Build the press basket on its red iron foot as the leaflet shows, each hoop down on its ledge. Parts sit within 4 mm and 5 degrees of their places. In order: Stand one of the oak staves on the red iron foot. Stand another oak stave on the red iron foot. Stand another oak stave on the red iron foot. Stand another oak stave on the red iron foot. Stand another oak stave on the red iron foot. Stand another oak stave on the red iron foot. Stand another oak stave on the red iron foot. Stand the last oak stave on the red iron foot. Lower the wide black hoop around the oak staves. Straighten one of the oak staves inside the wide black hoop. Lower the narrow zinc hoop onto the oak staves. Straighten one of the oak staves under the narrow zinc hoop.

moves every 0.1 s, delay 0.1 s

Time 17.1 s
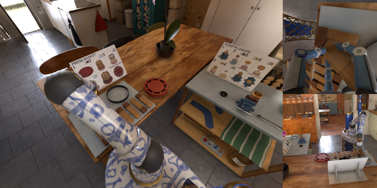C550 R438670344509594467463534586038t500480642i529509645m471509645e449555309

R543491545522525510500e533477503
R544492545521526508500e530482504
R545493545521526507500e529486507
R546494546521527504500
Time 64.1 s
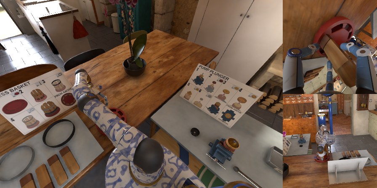C550 R426670374541578453557438446064t500461646i535520646m466520646e439607333

R496492500499491501500
R494496498498483502500
R492500497497476502500
R489503494496471501500
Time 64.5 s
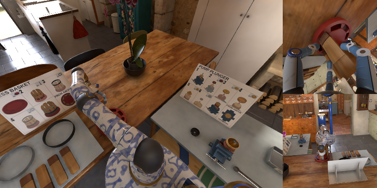C550 R425668374546578458565438455063t500461646i535520646m466520646e437606332

R488504491495468500500
R489503488494467498500
R490503486492468496500
R490503483491469494500
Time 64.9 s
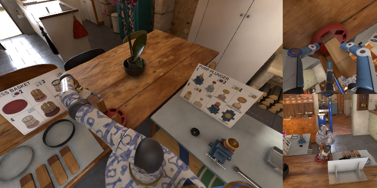C550 R421669371561576477577436494063t500461646i535520646m466520646e431607322

R490502480491469492500e482507462
R491501477490470490500
R492500477489471488500
R493499477488471487500
